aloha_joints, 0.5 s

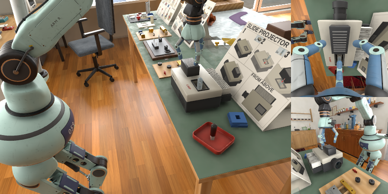R joints -16 41 62 -2 68 39, 592 170 177, 0 0 -100, 92 -38 0, 78, tips 0 -47 146, 41 24 146, -40 23 147. Torso joints 261. Base. Camera 375 -654 597, 0 80 -59, 100 -6 -7
[-0.276, 0.715, 1.090, -0.041, 1.189, 0.678, 0.55, 0.000, -0.047, 0.146, 0.041, 0.024, 0.146, -0.040, 0.023, 0.147, 0.261, 0.000, 0.000, 0.000]

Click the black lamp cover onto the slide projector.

[-0.273, 0.757, 1.129, -0.043, 1.107, 0.680, 0.55, 0.000, -0.047, 0.147, 0.041, 0.024, 0.146, -0.041, 0.024, 0.146, 0.261, 0.000, 0.000, 0.000]
